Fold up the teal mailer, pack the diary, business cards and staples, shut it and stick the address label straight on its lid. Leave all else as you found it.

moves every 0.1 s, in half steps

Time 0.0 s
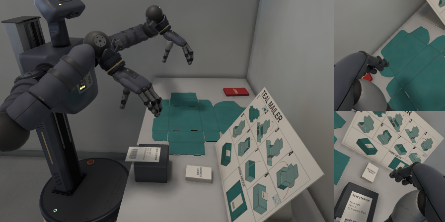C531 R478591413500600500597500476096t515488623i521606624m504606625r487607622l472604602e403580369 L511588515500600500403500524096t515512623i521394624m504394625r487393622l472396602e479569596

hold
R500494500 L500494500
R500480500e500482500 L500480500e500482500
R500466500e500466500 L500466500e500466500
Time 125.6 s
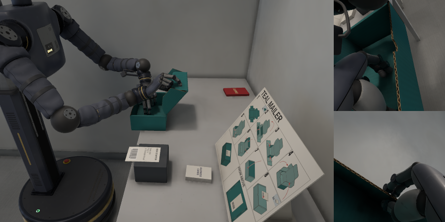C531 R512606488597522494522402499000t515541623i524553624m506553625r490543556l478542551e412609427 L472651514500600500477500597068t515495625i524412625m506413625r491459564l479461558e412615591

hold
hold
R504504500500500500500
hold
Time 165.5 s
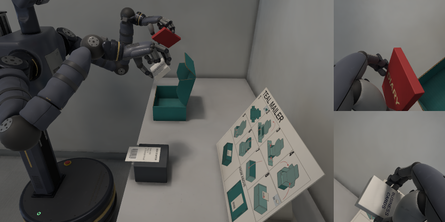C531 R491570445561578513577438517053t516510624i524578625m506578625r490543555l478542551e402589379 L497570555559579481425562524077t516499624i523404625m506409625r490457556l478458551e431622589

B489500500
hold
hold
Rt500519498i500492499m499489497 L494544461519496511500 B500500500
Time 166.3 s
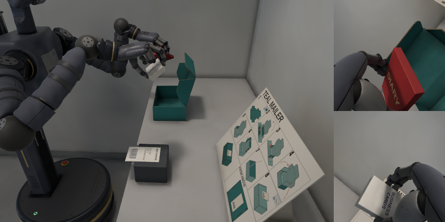C531 R489570445560579513577438517053t515510624i524578625m506577625r490543555l478542551e399589380 L490591538545589509414539534077t516499624i523404625m506409625r490457556l478458551e429623583

L494608414544492525500
L519610430545492525500e517490452
L549612449545492525500e528464475
L567604474535492521500e529458490
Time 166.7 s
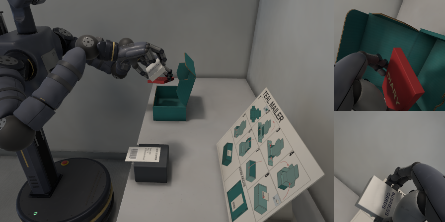C531 R489570445560579513577438517053t515510624i524578625m506577625r490543555l478542551e399589380 L493616523526587543407510536077t516499624i523404625m506408625r490457556l478458551e434620574

L567588492522494514500e515478486
L541550498510498506500
L513514500503500501500
hold
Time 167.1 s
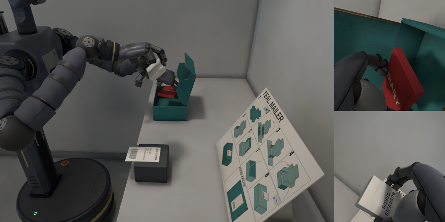C531 R489570446560579513577438517053t515510624i524578625m506577625r490543555l478542551e399589380 L502628523518583553406499534077t516499624i523404625m506408625r490457556l478458551e436617571

hold
L508536498
L513572496
L509586496
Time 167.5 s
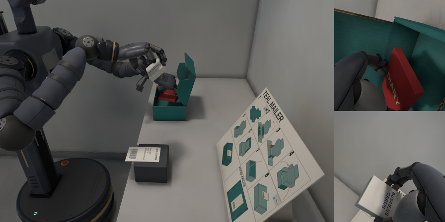C531 R489570446560579513577438517053t515510624i524578625m506577625r490543555l478542551e399589380 L503633523519583553406500534077t516499624i523404625m506408625r490457556l478458551e434620571

L504580498
L498564501
L498542501
L500520500
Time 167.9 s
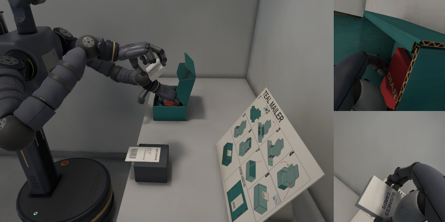C531 R489570446560579513577438517053t515510624i524578625m506577625r490543555l478542551e399589380 L504649522519583553406500534077t516499624i523404625m506408625r490457556l478458551e430625571

Lt500482500i498513501
hold
hold
hold
Le486522485
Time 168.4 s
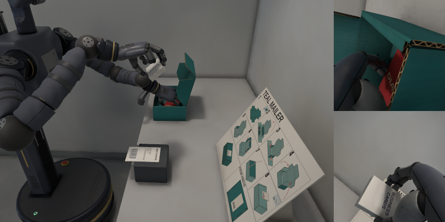C531 R489570446560579513577438517053t515510624i524578625m506577625r490543555l478542551e399589380 L504650522520583553406501534077t516499624i523404625m505409625r490457556l478458551e430626571

Le473538468
Le469538464
Le470534461
Le476524469
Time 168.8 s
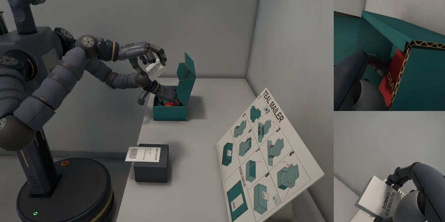C531 R489570446560579513577438517053t515510624i524578625m506577625r490543555l478542551e399589380 L504650522520583552406501534077t516499624i523404625m505409625r490457556l478458551e424633564

hold
Lt499482500m502504501
hold
hold
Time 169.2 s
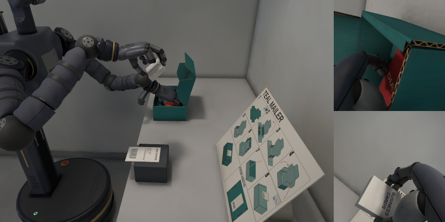C531 R489570446560579513577438517053t515510624i524578625m506577625r490543555l478542551e399589380 L504650522520583553406501534077t515499624i523404625m505408625r490457556l478458551e423635562

L500500500500500500500
hold
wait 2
L500500500500500500500
hold
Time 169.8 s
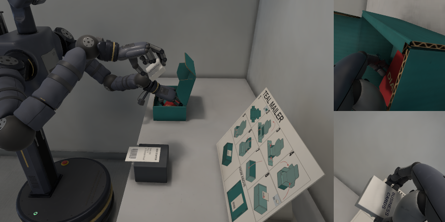C531 R489570446560579513577438517053t515510624i524578625m506577625r490543555l478542551e399589380 L504649522520582553406502534077t514499624i523404625m506408626r490457556l478458551e423635562

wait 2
Lt501484500i499511501
Lt500493501i499505501m501502500
Lt500501500i500499500m500499500
Lt500502500i500498500m500498500
Lt500503500i500497500m500496500
Lt500503500i500497500m500495500
